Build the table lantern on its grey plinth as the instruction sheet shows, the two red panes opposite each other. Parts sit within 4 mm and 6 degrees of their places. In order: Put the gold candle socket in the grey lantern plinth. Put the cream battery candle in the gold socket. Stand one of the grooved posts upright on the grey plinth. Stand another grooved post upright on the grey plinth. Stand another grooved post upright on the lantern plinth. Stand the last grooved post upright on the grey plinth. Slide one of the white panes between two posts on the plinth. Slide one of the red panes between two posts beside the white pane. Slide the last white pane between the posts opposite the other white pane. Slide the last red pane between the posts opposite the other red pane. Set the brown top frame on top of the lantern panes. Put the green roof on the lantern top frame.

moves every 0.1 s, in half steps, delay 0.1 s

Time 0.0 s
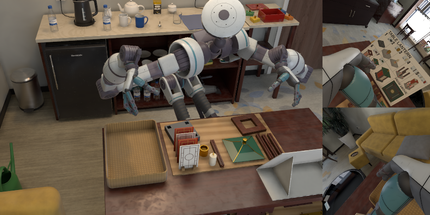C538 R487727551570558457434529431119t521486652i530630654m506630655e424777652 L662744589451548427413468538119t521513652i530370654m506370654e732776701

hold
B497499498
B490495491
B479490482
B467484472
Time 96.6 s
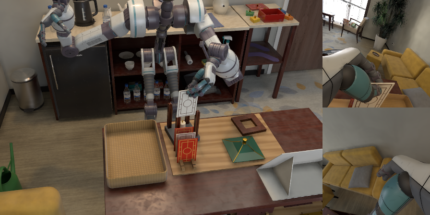C538 R363695651546557432411530465119t521486652i530630654m506630655e348758747 L538718561426562473467502594000t521450653i533432654m509432654e612763672

L485490620499494503500
L485494615501496502500
L486498610501496502500
L487506597500498500500
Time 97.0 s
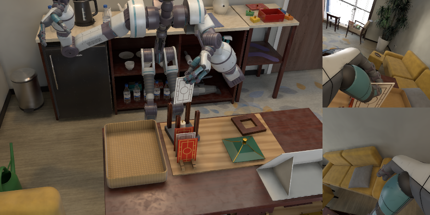C538 R363695651546557432411529465119t521486652i530630654m506630655e348758747 L535715584427560468462502592000t521450653i533432654m509432654e617770680

L488514581500498500500
L493520556
L495526535503500501500e511518524
L497524517
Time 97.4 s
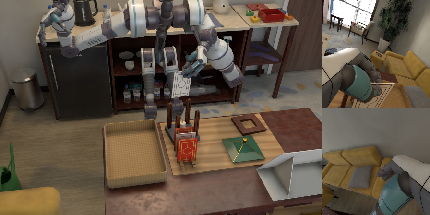C538 R363695651546557432411529465119t521486652i530630654m506630655e348758747 L534718599427560466460503592000t521450653i533432654m509432654e620776686

L499522506
L498518501
L500514500
L500512500
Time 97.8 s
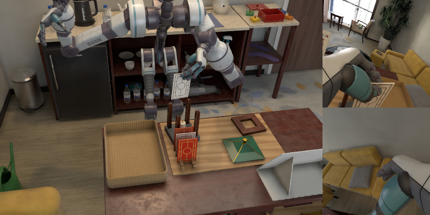C538 R363695651546557432411529465119t521486652i530630654m506630655e348758747 L533722600427560467460502592000t521450653i533432654m509432654e621778689

L500512500
hold
hold
hold
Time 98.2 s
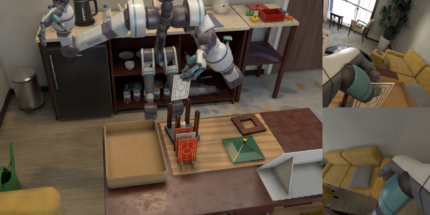C538 R363695651546557432411529465119t521486652i530630654m506630655e348758747 L533723600427560467460502592000t521450653i533432654m509432654e621780690

L500506500498498501500
L499514498
L499518498
L500514500t503477491m498512494
L504510502
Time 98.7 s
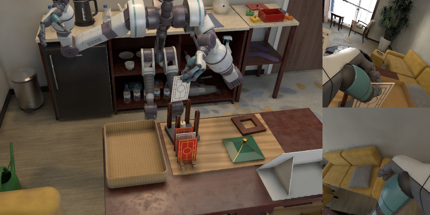C538 R363695651546557432411529465119t521486652i530630654m506630655e348758747 L533726600427559466459502591000t521450653i533432654m509432654e621781691

L507508503
L506508501
L500510500502500499500
L492512498502500496500
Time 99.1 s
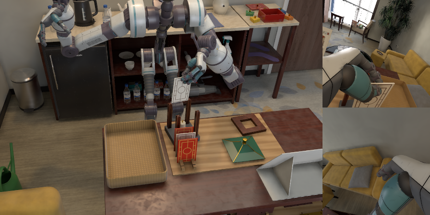C538 R363695651546557432411529465119t521486652i530630654m506630655e348758747 L534728601427559466459502591000t521450653i533432654m508432654e621783693

L485510496502500492500
hold
L496500498
hold
